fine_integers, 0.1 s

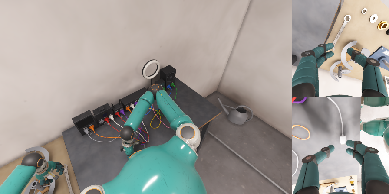R 264 17 77, -3 13 -99, -99 15 5, 29, tips 0 -24 145, 12 23 147, -12 22 147. L 374 399 143, 11 5 -99, -43 90 0, 33, tips 0 26 145, 12 -25 146, -12 -25 146. Base. Camera -142 102 994, 60 -35 -72, -56 -83 -6
26352,1666,7743,-20061,23347,1833,2930,0,-2381,14522,1151,2277,14679,-1152,2240,14695,37403,39855,14307,-6604,29518,429,3307,0,2551,14492,1152,-2455,14646,-1152,-2479,14626,0,0,0

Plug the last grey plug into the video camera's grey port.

25509,2115,5320,-19972,23441,1839,2945,0,-2392,14520,1151,2198,14671,-1151,2250,14689,37410,39831,14277,-6603,29519,427,3281,0,2494,14489,1152,-2443,14640,-1152,-2429,14624,1,-3,0
